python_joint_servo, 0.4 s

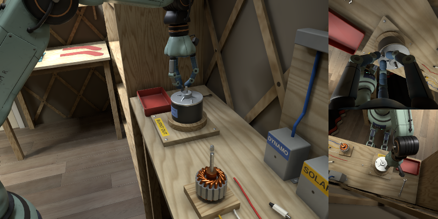R joints -23 26 66 -10 80 108, 520 192 138, 0 -10 -100, 11 -99 10, 15, tips 0 -15 146, 14 8 147, -13 7 146. Torso joints 151. Base. Camera 286 -496 442, 21 85 -48, 96 -27 -6
arm.servo_j([-0.409, 0.450, 1.155, -0.170, 1.397, 1.893])
arm.gripper.move(0.015)
arm.move_thumb(0.000, -0.015, 0.146)
arm.move_index(0.014, 0.008, 0.147)
arm.move_middle(-0.013, 0.007, 0.146)
torso.move(0.151)
base.move(0.000, 0.000, 0.000)

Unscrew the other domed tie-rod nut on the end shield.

arm.servo_j([-0.408, 0.452, 1.177, -0.171, 1.372, 2.513])
arm.move_index(0.013, 0.007, 0.147)
